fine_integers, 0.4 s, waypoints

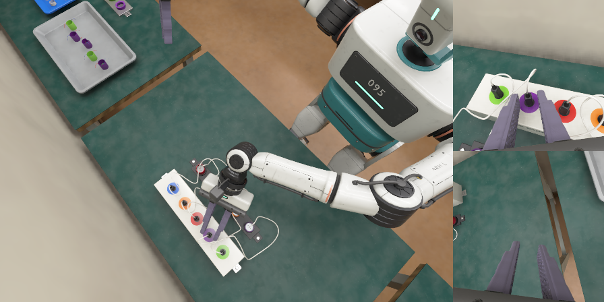R 478 -518 972, 33 30 -89, -21 -90 -38, 30. L 684 49 857, 62 35 -70, 49 -87 0, 30. Base. Camera 639 80 1562, -17 -28 -95, -83 55 -1
47769,-51797,97168,-27264,3913,-4176,2971,68376,4900,85741,-26426,-6957,-11084,2972,0,0,0

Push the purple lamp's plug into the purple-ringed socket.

47780,-51807,97097,-27268,3918,-4169,2972,67560,4418,86854,-26419,-6942,-11067,2972,-18,-3,0
